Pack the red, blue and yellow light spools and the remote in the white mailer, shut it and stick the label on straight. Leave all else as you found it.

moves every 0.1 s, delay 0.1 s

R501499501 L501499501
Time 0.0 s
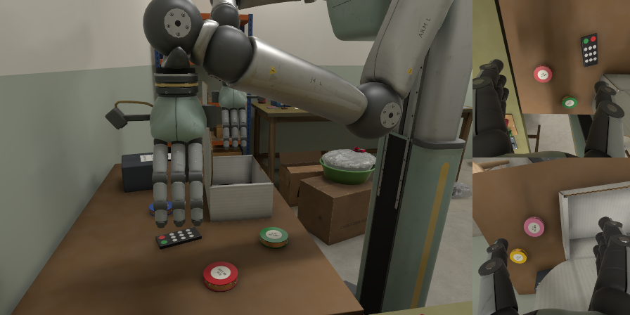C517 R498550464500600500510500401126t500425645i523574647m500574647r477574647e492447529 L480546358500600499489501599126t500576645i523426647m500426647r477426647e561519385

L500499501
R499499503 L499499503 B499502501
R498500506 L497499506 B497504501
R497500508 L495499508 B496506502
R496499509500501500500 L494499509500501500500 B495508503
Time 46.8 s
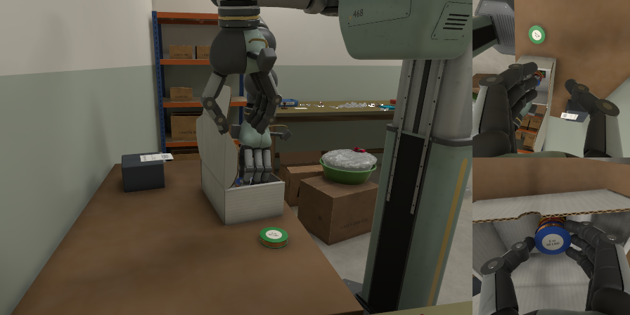C517 R507568426488599496533500406050t500467644i523527645m500536647r477529646e495451482 L503523376502598519406508467039t500530645i523472646m500472646r477472646e563420332

R501501501t500499500i500500499m500501500r500501500
Ri500501499
Rm500501500r500501500
Rt500499500i500502500m500501500r500502500
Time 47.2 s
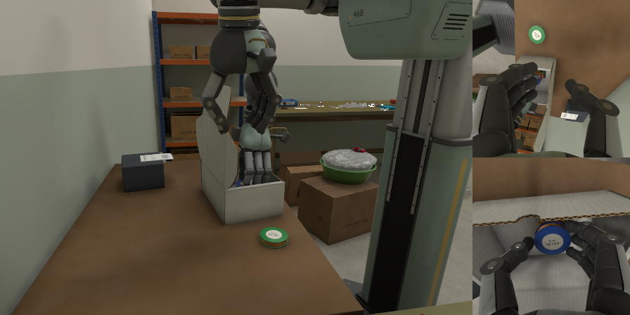C517 R508568426488599496533500406054t500466645i523527645m500537647r477530646e495452482 L503523376502598519406508467039t500530645i523472646m500472646r477472646e563421332

Rt500497500i500504500m500503500r500504500
Rt500492500i500510501m500506500r500509500
Rt500491500i500513501m500508500r500511500
Rm500505500
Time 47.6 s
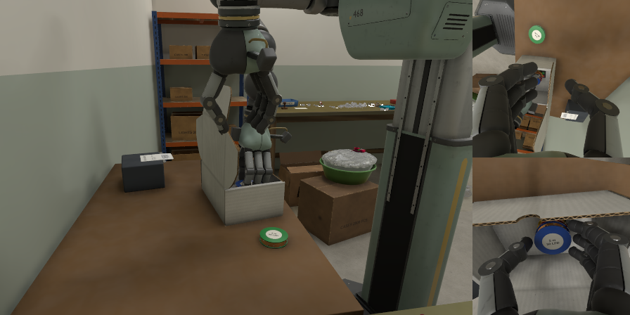C517 R508568426488599496533500406067t500459645i523538646m500544647r477539646e495452482 L503523376502598519406508467039t500530645i523472646m500472646r477472646e563421332

Rm500502500
Rm500499500r500502501
Ri500502501m500498500
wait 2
R500489501t500504500i500496500m500497500r500497500
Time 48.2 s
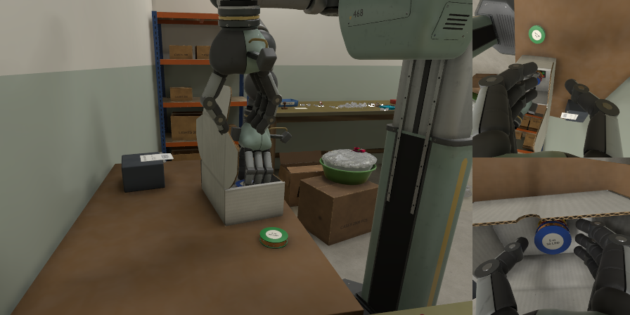C517 R507568426488599496533500406069t500456645i523543647m500543647r477542647e495452482 L503523376502598519406508467039t500530645i523472646m500472646r477472646e563421332

R500477501500499500500t500507501i500492500m500494500r500493500e500482502 Le498502501
R501465504501497502500t500510501i500489500m500491500r500490500e500473503
R500457509502495503500t500511500i500489500m500490500r500489500e500467508
R496454520503488503500t500505500i500495500m500495500r500495500e500463518
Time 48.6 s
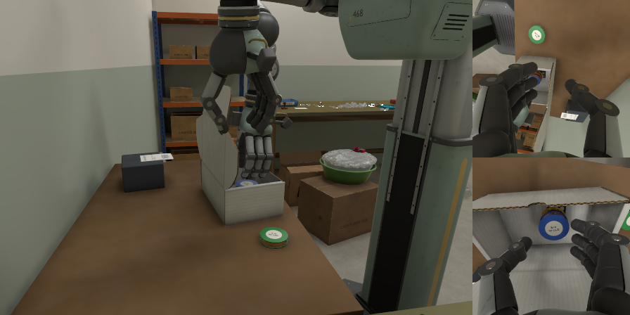C517 R507555427486599497537502407052t500465645i523533647m500535647r477533647e494441484 L503523376502598519406508467039t500530645i523472646m500472646r477472646e564421332

R491454529503481502500t500505500i500495500m500495500r500495500e500458532
R485458534504477501500t500502499i500498499m500499499r500498499e501463540
R479459536505475501500t500506499i500497499m500497499r500496499e503466546
R475463536505473501500t500502500i500499500m500497500r500498500e506470548
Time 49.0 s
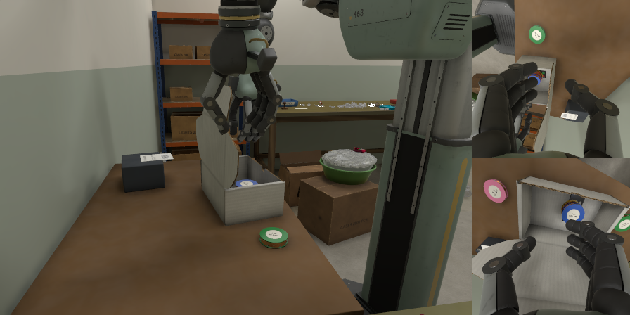C517 R501536441485599497565508424043t500469645i523528646m500531646r477529646e495424501 L503523376502598519406508467039t500530645i523472646m500472646r477472646e564421332

R471466534505471500500t500503500i500499500m500498500e509474548
R467469533503466497500t500499500e511482551
R465475531502463493500t500499500m500499500e511489548
R464482529500461491500t500499500e510495539
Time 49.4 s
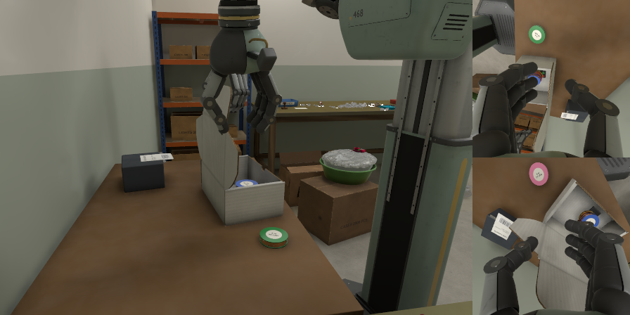C517 R486522456493600494596505471040t500470645i523528646m500529646r477528647e500415523 L503523376502598519406508467039t500530645i523472646m500472646r477472646e564421332

R465489525498461490500
R468494521495462491500e500514520
R473498517494466492500e495523514
R481504513495474495500e493523506
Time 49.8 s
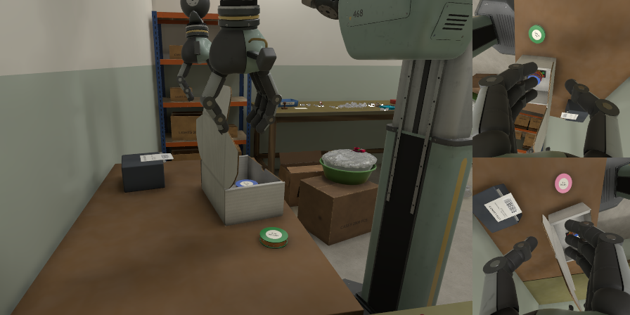C517 R473520465511599487597492523040t500470645i523528646m500528646r477528647e501420533 L503523376502598519406508467039t500530645i523472646m500472646r477472646e564421332

R488507509497482497500e494517500
R495504504498491499500e496511498
R500501501
R502499500
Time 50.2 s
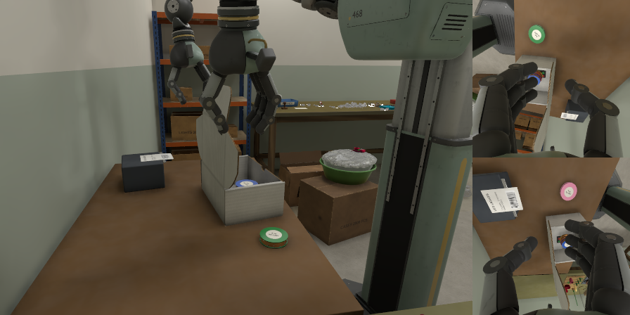C517 R470522467514598486593492535040t500470645i523528646m500528646r477528647e500425535 L503523376502598519406508467039t500530645i523472646m500472646r477472646e564421332

hold
hold
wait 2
R501500499
hold
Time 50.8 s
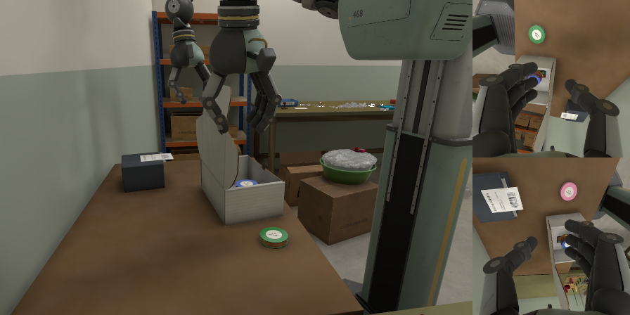C517 R470522467514598486594492534040t500470645i523528646m500528646r477528647e500425534 L503523376502598519406508467039t500530645i523472646m500472646r477472646e564421332

hold
hold
R503504494t500503500i500497500m500497500r500496500 L498504506t500497500i500503500m500503500r500503500
R505509487t500507500i500494500m500493500r500493500 L495510512t500493500i500507500m500507500r500507500
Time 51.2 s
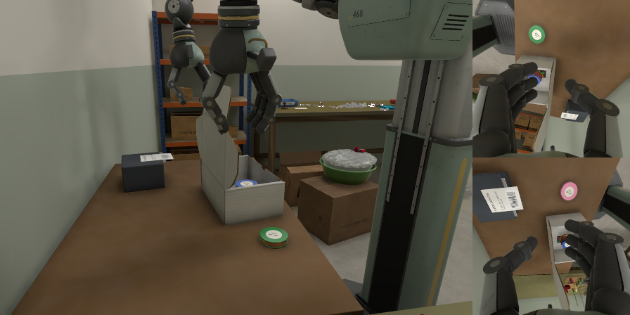C517 R471523465514598486594492534039t500471645i523527646m500528646r477527647e499425534 L502523377502598519406508467039t500529645i523472646m500473646r477472646e563421332

R506516484t500510500i500491500m500491500r500490500 L494516515t500490500i500510500m500510500r500510500
R506521485t500510500i500494500m500490500r500495500 L495520515t500499500i500501500m500501500r500501500
R506524488t500505500i500496500m500495500r500495500 L498524513t500495499i500502500m500502500r500502500
R506523493500500500500t500501500i500500501m500501500r500499500 L500524509t500498500i500502500m500502500r500502500
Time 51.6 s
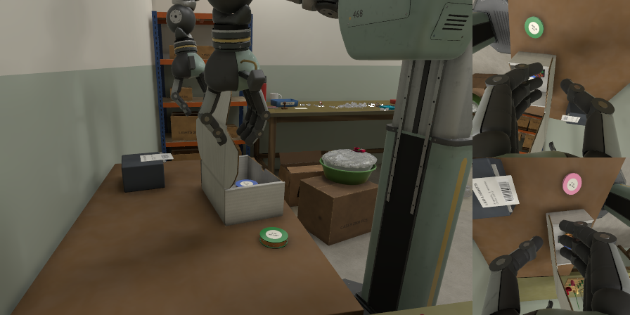C517 R473533459514598487594491534019t500481645i523519646m500518646r477518647e497430528 L500534384502598519406509467026t500523645i523479647m500479647r477478647e557427336

R506519496t500503499i500498500m500499500r500496499 L502520506t500496500i500505500m500505500r500505500
R504513499t500501500i500499500r500498500 L502513503t500496500i500505500m500505500r500505500
R502506500t500504500i500495500m500495500r500495500 L502506501t500496500i500505500m500505500r500505500
Ri500495500m500495500r500496500 Lt500496500i500505500m500505500r500505500e497500503
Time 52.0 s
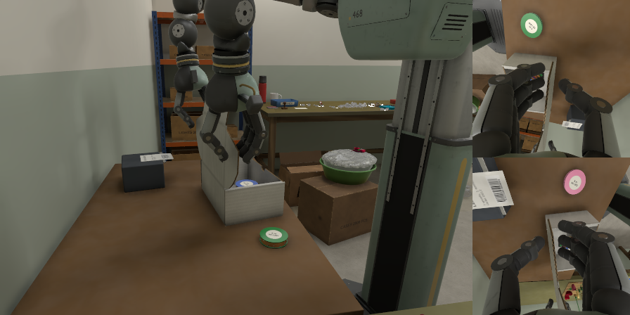C517 R474538458514598487593491534017t500482645i523518647m500517646r477516647e495434527 L500539385502598519406508467017t500519645i523484647m500484647r477484647e555431337

R501499500t500504500i500495500m500495500r500495500 L501499500t500496500i500505500m500505500r500505500
Rt500504500i500494500m500495500r500495500 Lt500496500i500505500m500505500r500505500
Rt500504500i500495500m500495500r500495500 Lt500496500i500505500m500505500r500505500
Rt500504500i500494500m500495500r500495500 Lt500496500i500505500m500505500r500505500
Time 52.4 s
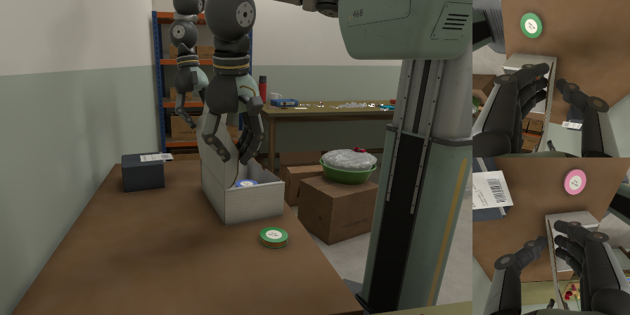C517 R474538458514598487594491534006t500486645i523511647m500511647r477510647e495434527 L500539385502598519406508467007t500514645i523489647m500490647r477489647e554430337

Rt500504500i500494500m500495500r500495500 Lt500496500i500505500m500505500r500505500
Rt500504500i500494500m500495500r500496500 Lt500496501i500505500m500505500r500505500
Rt500501500i500499500m500499500r500499500 Lt500496501
Rt500503499i500499499m500499499r500498499 Lt500499499i500501499m500501499r500501499
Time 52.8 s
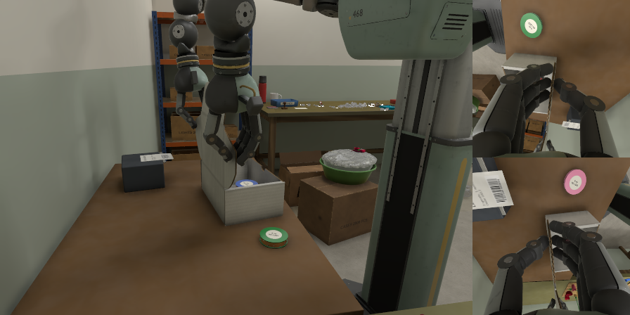C517 R474538458514598487594492534001t500488645i523506647m500507647r477507647e495434527 L500539385502598519406508467000t500511646i523494647m500494647r477493647e554430337

Rt500507497i500498498m500498498r500497498 Lt500496497i500502498m500503498r500503498
Rt500508496i500497498m500497498r500496498 Lt500493496i500503498m500504498r500504498
Lt500492496
R502499500500502500500t500508497i500496499m500495499r500495498 L502499501500498499500m500505498r500505498
R507499501502512497500 L506499503501488497500
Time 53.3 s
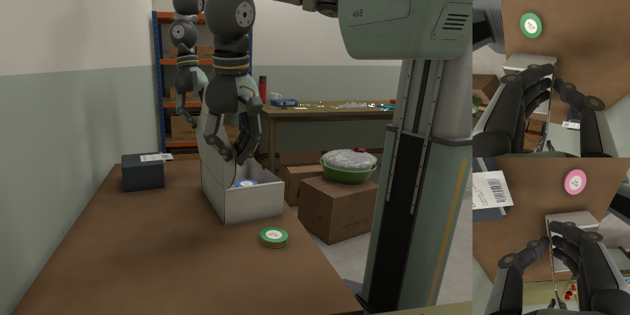C517 R474538458514598487594491534000t500490644i523506646m500507646r477506647e495434527 L500539385502598519406509466000t500511644i523495646m500494647r477494647e554430337

R512499503503522495500 L511499505501478494500i500503499
R515499502503526494500 L513499507502474493500
R516499501502527493500e501508507 L512499509503473493500
R515500499501528492500e502507511 L511499510505473493500
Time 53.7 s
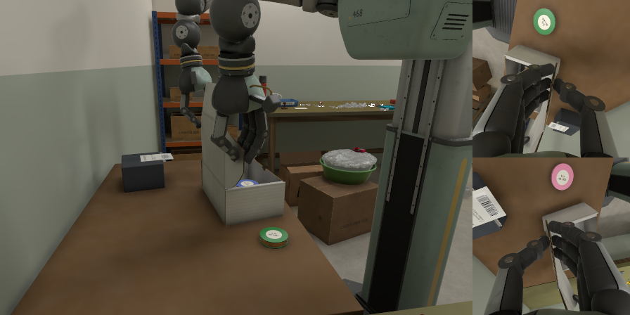C517 R478538459517597485599483503000t500490645i523505646m500506647r477507647e496437531 L504539387504597522422517439000t500511644i523496646m500494647r477493647e557434333

R515500497500528492500 L510500511506472494500e510512488
R514500496498528492500 L509500511507472495500e512512487
R514501495497527492500 L508500512507472495500
R512501496497524493500 L507501511507476496500
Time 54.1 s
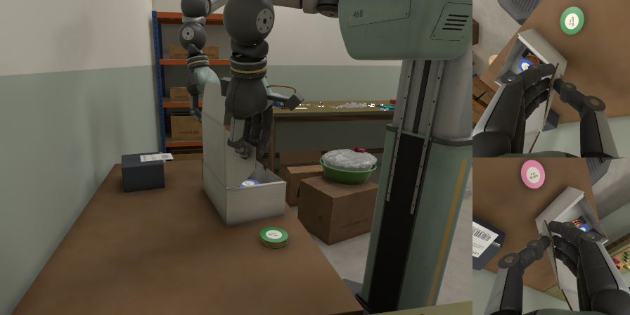C517 R485538457521594474586470459000t500490645i523505647m500506647r477506647e498441539 L508539393500594533460530413000t500511644i523496646m500494647r477493647e562439327

R510502496498520494500 L505501510506480497500
R509502495497518495500 L503501509506482498500
R509502495496518495500 L503502508506483498500
R509502495496518495500 L503502508506483499500
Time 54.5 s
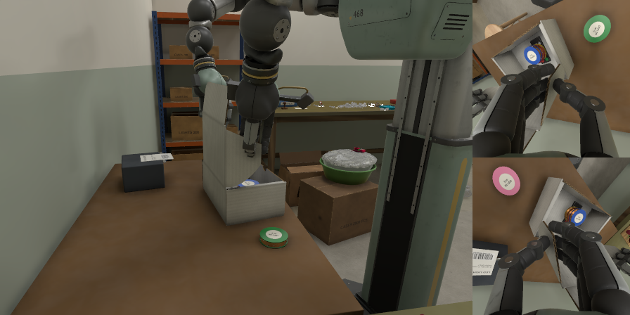C517 R488538455519591464568461438000t500490645i523506647m500507647r477507647e501446546 L509539397492591540487539409000t500510644i523495646m500494647r477493647e568445323

R508502495496517495500 L503501509506482499500
R508503495495517495500 L502501509507482500500
R508503495494518496500 L502502508508482500500e513512491
R507503494493518496500 L502502508508482501500e514512492
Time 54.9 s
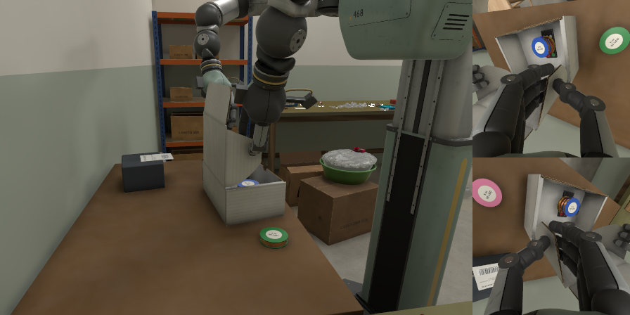C517 R491539453515587453547452426000t500491644i523506647m500507647r477507647e505450552 L510540400481587546511548413000t500510644i523495646m500493647r477493647e574450319

R507503494493517497500m500494497r500494498 L502502508507483502500e514513493
R508505497493514500500 L504504508505486505500e513512494
R510507498493511504500 L507506508503489507500e513512494
R512509500493509506500 L509508507502491509500t500494498m500507497r500507497
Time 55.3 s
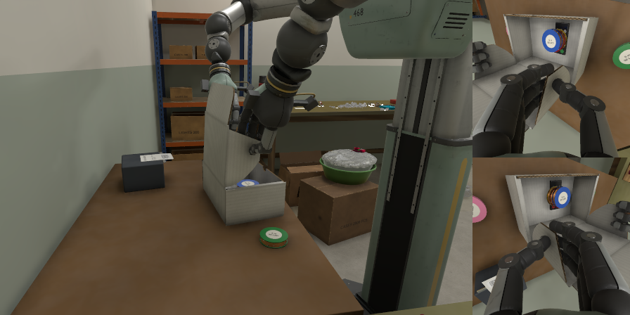C517 R494540451503582442531444423000t500491644i523507647m500508647r477508647e510455560 L511541404465582546526556421000t500510643i523494647m500493647r477492647e580455316

R511509500493507507500t500505498m500492497r500492497 L508508507501493510500
R511510501494504508500 L509510505500496510500
R511511502495501509500 L509511504498499511500
R510513503495500511500 L509512503497500511500
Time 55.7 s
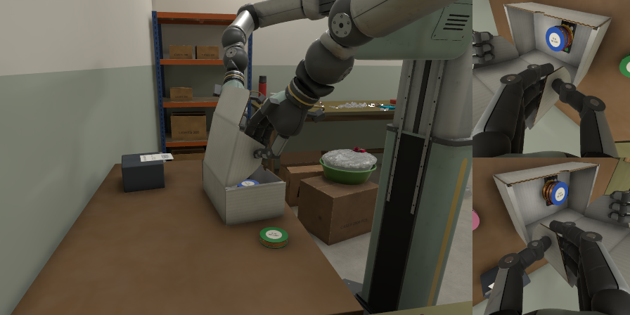C517 R498544451489576435532441426000t500491644i523507648m500508647r477508647e516460566 L514545406450575543522559422000t500510643i523494647m500493647r477492647e586462314

R510514503495499511500i500494497m500492496 L509513503496500511500
R509514503496499511500 L508513503496500511500
R509514503496499511500e507509505 L508514503496501512500
R508515503496499510500e507512503 L507514502497501512500
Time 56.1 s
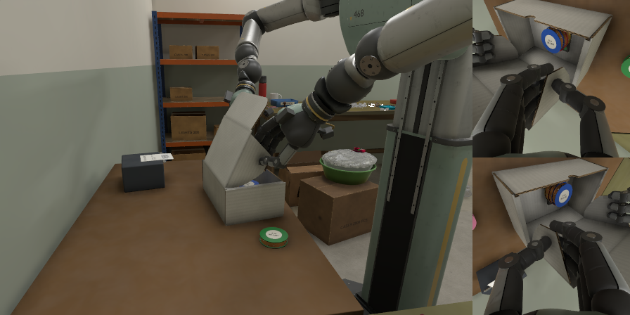C517 R501548452479569431541443429000t500491643i523507648m500508647r477507647e521464570 L517549407440570539514558420000t500510643i523494647m500493647r477493647e592471314

R507516502496499510500e507516502 L506515501497501511500
R507516502495500511500e505516501 L505515501496501511500
R506515502496499511500 L505514502496500511500t500495499
R504510501498499507500 L503509501497500507500
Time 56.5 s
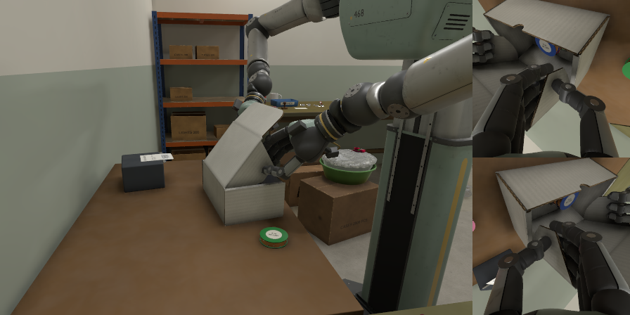C517 R503554453468561427550445433000t500491643i523507647m500508647r477507647e523471570 L519555408430561536504555416000t500510643i523494647m500493647r477493647e596480316

hold
L500501500500501501500
R501501500
hold
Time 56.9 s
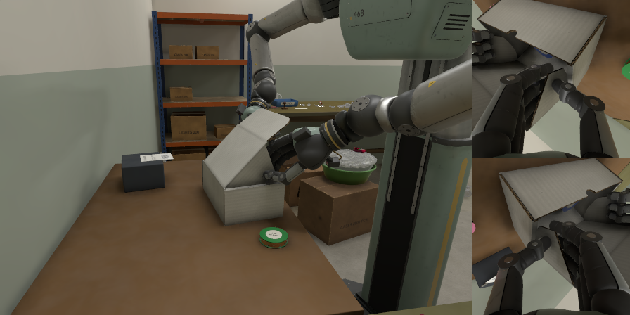C517 R503555453466559426552447434000t500491643i523507647m500508647r477507647e523472570 L519556408427558535502553416000t500510644i523494647m500493647r477493647e596482316

Rt500503499i500496498m500494497r500494497
Rt500501500i500499499m500498499r500498499
Rt500499500i500501500m500501500r500501500
hold
Rt500499500i500501500
Rt500499500m500501500r500501500
Rt500496500i500503499m500503499r500503499
Rt500491500i500508499m500507499r500508499
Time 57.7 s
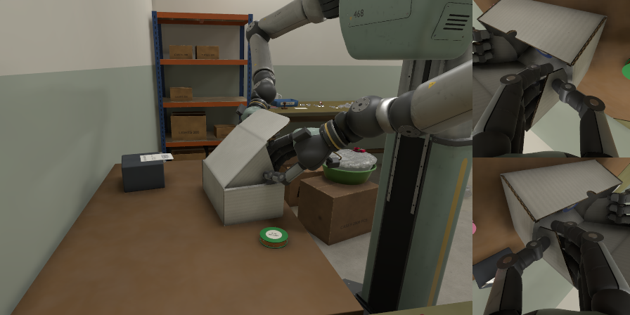C517 R503556453467559426553447434005t500488643i523510647m500511647r477511647e523472570 L519556408427558535502553415000t500510644i523494647m500493647r477493647e596482316

Rt500487501i500509499m500508499r500509499
Rt500487501i500507500m500506500r500506500
Rt500489501 Lt500496499i500505498m500508496
hold
